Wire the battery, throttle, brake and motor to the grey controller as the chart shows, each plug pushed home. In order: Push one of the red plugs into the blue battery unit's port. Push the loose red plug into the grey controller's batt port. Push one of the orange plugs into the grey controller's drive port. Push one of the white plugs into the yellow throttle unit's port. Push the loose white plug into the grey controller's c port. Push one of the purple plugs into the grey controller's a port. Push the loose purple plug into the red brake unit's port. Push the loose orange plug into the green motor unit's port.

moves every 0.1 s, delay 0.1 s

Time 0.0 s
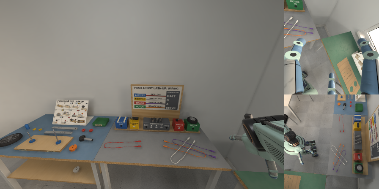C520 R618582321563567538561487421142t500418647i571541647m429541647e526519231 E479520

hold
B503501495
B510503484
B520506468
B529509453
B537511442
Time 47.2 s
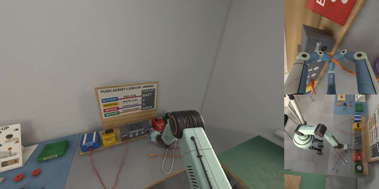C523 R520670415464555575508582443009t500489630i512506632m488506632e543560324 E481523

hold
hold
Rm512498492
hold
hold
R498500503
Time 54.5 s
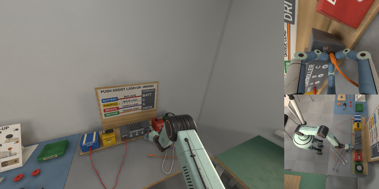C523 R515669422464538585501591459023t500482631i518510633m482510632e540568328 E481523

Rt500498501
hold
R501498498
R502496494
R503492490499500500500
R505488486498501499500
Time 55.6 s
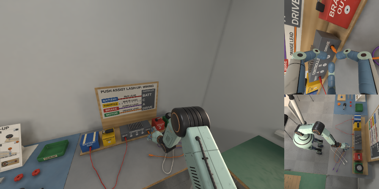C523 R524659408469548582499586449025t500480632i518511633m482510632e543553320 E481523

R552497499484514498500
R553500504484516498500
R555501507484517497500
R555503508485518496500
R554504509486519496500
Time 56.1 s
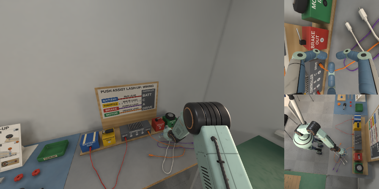C523 R553659408493571570485569429025t500480632i518511633m482510632e551545313 E481523

R552507509487519495500
R552511509489519495500
R543517508491516496500
R530524507492511496500
R517525505494507497500
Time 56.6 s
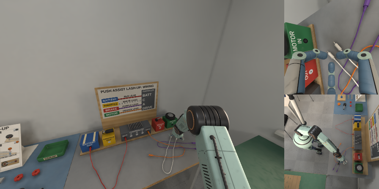C523 R579667412518583552466555424025t500480632i518511633m482510632e556551318 E481523

R507520502496503499500
R502513501498501499500
R500507501
hold
R500501500
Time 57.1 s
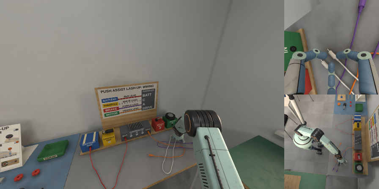C523 R582675412522586547464552423025t500480632i518511633m482510632e557559324 E481523

hold
R500500500
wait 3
R500501501500501500500
R499503502500503501500
R499504503500505500500
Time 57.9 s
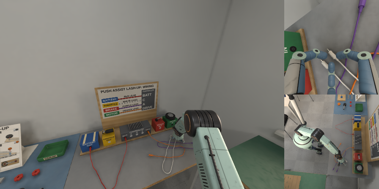C523 R582675413522585547463552423025t500480632i518511633m482510632e557559324 E481523

R499505504499505500500
R498505504500505500500
R499505503500505500500
R499505502500504500500
R500505501
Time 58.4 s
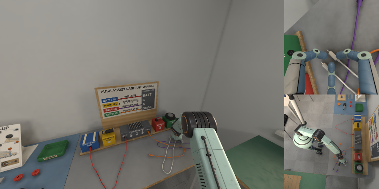C523 R582677414526586544456551426025t500480632i518511633m482510632e556562326 E481523

R500505501
R500504500
R500504500
R500503500
R500503500
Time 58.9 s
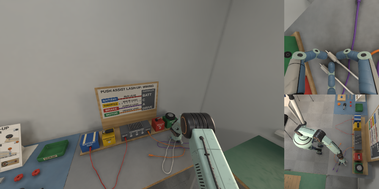C523 R582680415527586544455551427025t500480632i518511633m482510632e556564327 E481523

R500500500
hold
hold
hold
hold
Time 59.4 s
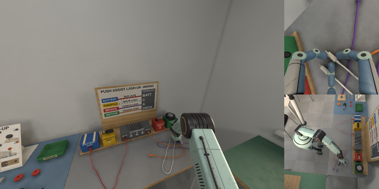C523 R581680415527586544455551427025t500480632i518510632m482510632e556565327 E481523

hold
Rt500505500i496498500m504498500
hold
Ri496498500m504498500
Rt500504500i496498500m504498500
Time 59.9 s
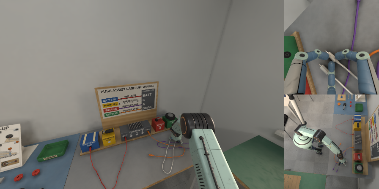C523 R581680415527586544455551427017t500484632i515508632m485508632e556565327 E481523

Ri496498500m504498500
Rt500504500i496498500m504498500
Rt500504500i500501500m500501500
Rt500499500i498499499m502499499
Rt500500499i495497496m505497496
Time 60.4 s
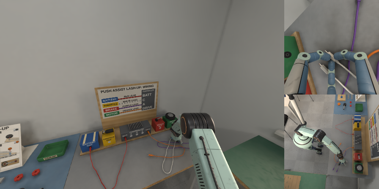C523 R582680415527586544455552427011t500489632i513507633m487507633e556564327 E481523

Rt500501499i493496496m507496496
Rt500503498i493497496m507497496
hold
hold
Rt500501500m507498495
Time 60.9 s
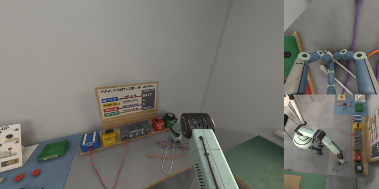C523 R582680415527586544455552427009t500490631i513506633m487505633e556565327 E481523

R500499500t500501500i491497494m509498494
R500496500t500502499i489496492m511496492
R500491500501500500500t500503499i488496492m512496492
R500484499502500500500
R500477499502500499500
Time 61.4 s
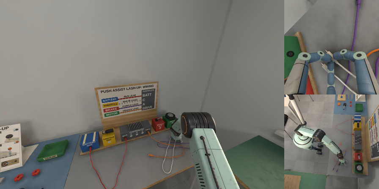C523 R581678415527585544455552428008t500491630i513505633m488505633e556563326 E481523

R500467499503500499500i487497491
R500458499504500498500t500501500m513497491
R500448498505500497500
R499443497505500497500
R498442497506500497500
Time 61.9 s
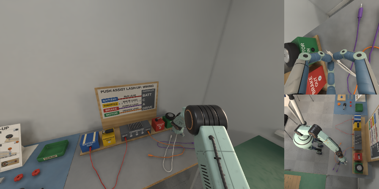C523 R582658414530581550457558431008t500491630i513505633m488505633e554550318 E481523

R498442497506500496500
R497442496506499496500m513498491
R493443495507499496500t500500501i486497491m514498491
R482447492506497496500
R471452490505495496500i487498491
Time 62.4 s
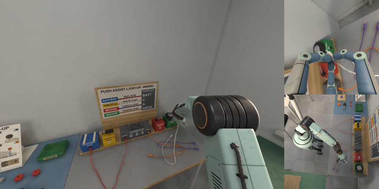C523 R580625412534572561462569439008t500492630i513505633m488505633e551534301 E481523

R461459488505494497500
R455466486504493497500
R450472486503491497500t500499501i486498491
R448477486502490497500
R447483485502490497500
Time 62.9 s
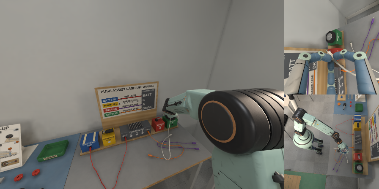C523 R555602405529564572476577441008t500491630i513505633m488505633e545523284 E481523

R444485485502490497500
R444487485502489498500
R444490485502489498500t500499501
R445492486502489498500i486498490m514498490
R443493486502489497500
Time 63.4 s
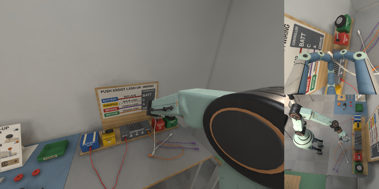C523 R525595396518559579492581442008t500490631i513505633m488505633e541520274 E481523

R443494485503488498500
R444496485503488498500t500500501
R444497485503489498500
R443499486503489498500
R442501485503489498500
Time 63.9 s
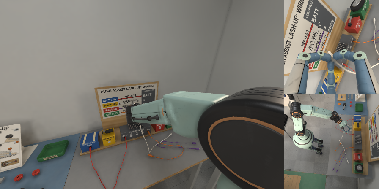C523 R493592388503554584508584446009t500490631i513505633m488505633e537519272 E481523

R444503485504489499500
R444506486504489499500t500499501
R445510486503490498500m515499490
R446515486502491498500
R447521486502491497500
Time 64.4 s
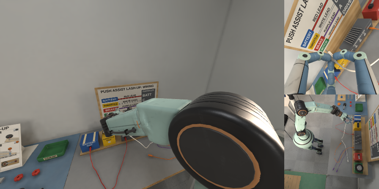C523 R461595380489548587521587455009t500489632i513505633m488505633e527523275 E481523

R452530487502491496500
R459538489501493495500m514498490
R471547492500495494500
R482554495499496493500
R492557497499497492500
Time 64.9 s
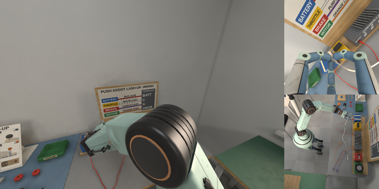C523 R440615374483548586535584459009t500489632i513505633m488505633e511532282 E481523

R499559500499498492500
R502558502498499492500
R502560503498499492500
R501559505499500493500
R500556508499500495500
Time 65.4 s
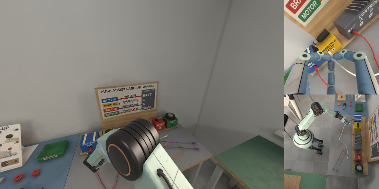C523 R439648374489553584549577458009t500489632i513505633m488505633e497548291 E481523

R497547514500500497500
R495535518502501499500i486499491
R495524516502502501500
R496514512
R497506508
